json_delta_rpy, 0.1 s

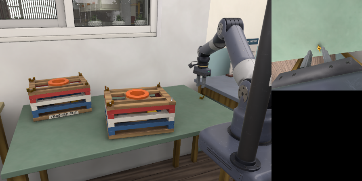R 626 -187 106, -1 1 -100, 99 14 -1, 34. Base. Camera -453 674 549, 88 -33 -34, -35 -94 0

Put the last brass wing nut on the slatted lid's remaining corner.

{"arm": {"position": {"x": 1.4, "y": -6.0, "z": -9.2}}}
